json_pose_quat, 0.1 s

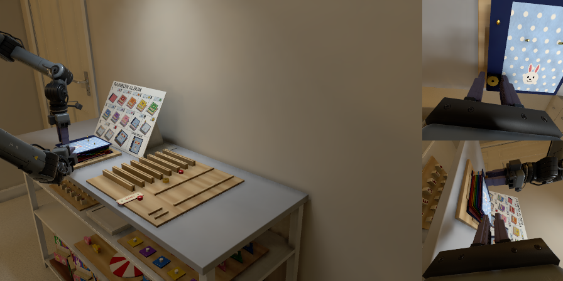R 299 -89 84, 64 77 -5, -1 7 100, 13. L 351 109 70, -1 1 -100, -10 -100 -1, 35. Base. Camera -158 -1316 555, 66 67 -34, 71 -70 -1
{"right": {"position": [0.299, -0.089, 0.084], "rotation": [0.250, 0.228, 0.689, 0.641], "gripper": 0.013}, "left": {"position": [0.351, 0.109, 0.070], "rotation": [0.003, -0.999, 0.048, 0.003], "gripper": 0.035}, "base": [0.000, 0.000, 0.000]}

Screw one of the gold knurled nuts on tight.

{"left": {"position": [0.351, 0.109, 0.071], "rotation": [0.005, -0.997, -0.080, 0.002]}}
